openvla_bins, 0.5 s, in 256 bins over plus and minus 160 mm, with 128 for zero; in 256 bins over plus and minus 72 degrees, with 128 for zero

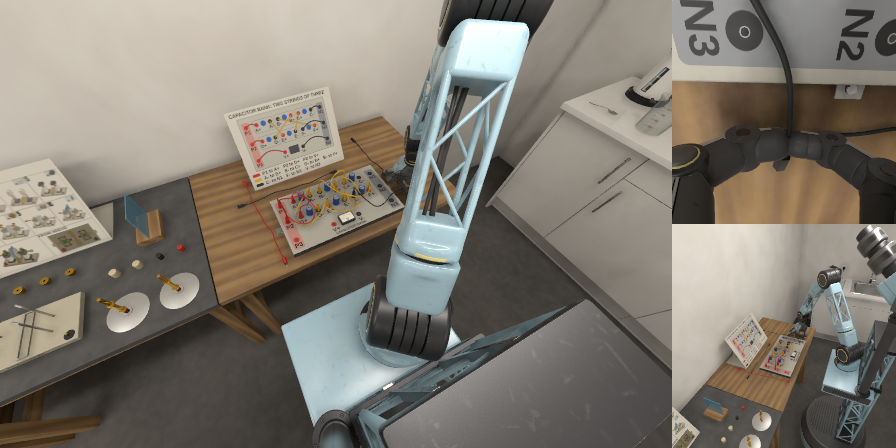R 279 -138 1024, 7 46 89, -45 -78 44, 0, tips 0 -7 157, 30 113 166, 0 10 158, -30 113 166. Base. Camera 790, 0 -56 -83

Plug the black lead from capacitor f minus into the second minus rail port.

125 108 94 128 128 128 0 128 124 131 128 119 133 128 133 132 128 119 133 128 128 128
